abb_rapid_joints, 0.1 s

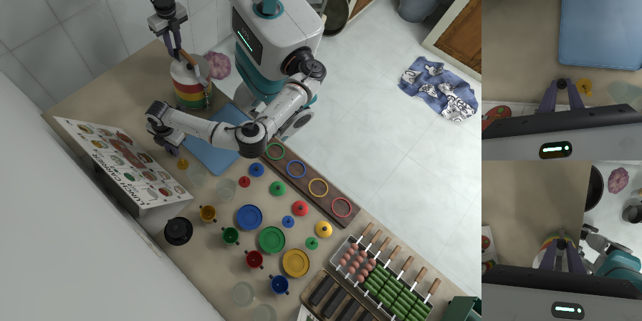R joints 114 45 -89 118 114 -98 -28, 358 -163 188, 0 0 -100, -97 -23 0, 25. L joints 96 27 -103 82 -84 81 -95, 526 136 23, 1 0 -100, -51 86 0, 24. Torso joints 278. Base. Camera 568 676 1045, -23 -34 -91, -88 48 4
T_ROB_R: MoveAbsJ [113.9,44.7,-88.6,118.0,113.8,-97.8,-28.3], vmax, fine, tool0;
T_ROB_R: g_MoveTo 24.7;
T_ROB_L: MoveAbsJ [95.9,26.8,-102.8,82.0,-83.6,80.5,-95.2], vmax, fine, tool0;
T_ROB_L: g_MoveTo 24.5;
Set_torso [278.2];
Set_base [0.0,0.0,0.0];

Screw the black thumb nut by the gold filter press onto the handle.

T_ROB_R: MoveAbsJ [113.8,44.7,-88.7,118.0,113.7,-97.7,-28.3], vmax, fine, tool0;
T_ROB_R: g_MoveTo 0.0;
T_ROB_L: MoveAbsJ [99.3,27.2,-100.5,82.5,-81.3,84.7,-100.7], vmax, fine, tool0;
T_ROB_L: g_MoveTo 0.4;
Set_base [0.0,0.1,0.0];
